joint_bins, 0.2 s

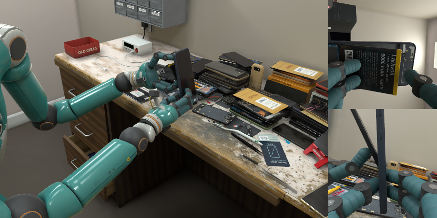R joints 75 -8 -44 61 20 1 81, 539 362 130, 44 89 13, 84 -46 29, 2, tips 0 -10 145, 12 9 146, -12 9 146. L joints 20 20 40 108 -54 46 -80, 503 407 190, 81 -38 44, -38 23 90, 55, tips 0 37 146, 12 -35 146, -12 -36 147. Torso joints 375. Camera 614 -433 560, -15 84 -52, 99 17 0

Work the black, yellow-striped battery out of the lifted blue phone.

127 127 129 128 129 130 129 0 128 128 128 128 128 128 128 128 128 125 132 127 132 126 124 134 88 128 121 128 128 134 128 128 134 128 128
